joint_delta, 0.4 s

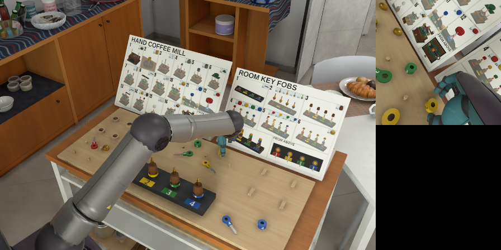R joints 10 53 9 62 29 44 -66, 729 30 863, 0 0 -100, 74 67 0, 41, tips 15 19 124, 23 75 126, 6 75 126, -10 41 66, -21 39 59. Torso joints 585. Base. Camera -104 -610 1783, 56 55 -61, 69 -72 -1

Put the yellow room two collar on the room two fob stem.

R503513506506503483488500t500500500m500501500r500500500l500500500 B500500500
